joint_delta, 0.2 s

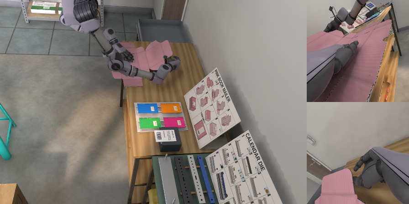R joints 23 5 51 -90 54 161, 611 -76 917, -1 96 -27, 100 0 -2, 6, tips 14 32 124, 22 62 126, 5 43 74, -11 40 66, -27 38 60. L joints -32 1 99 -117 46 100, 258 66 757, 12 -28 -95, -68 67 -28, 32, tips 55 -104 74, 30 -144 96, 5 -158 97, -21 -149 92, -45 -125 82. Torso joints 493. Base. Camera 123 -1489 2039, 19 65 -73, 98 -13 14

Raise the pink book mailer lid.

R491515561525592483501t501499500i500500500m500499500r500500499l500499500 L512501500443520561485t500500500i500502501m500506507r501508507l501504505 B500500500
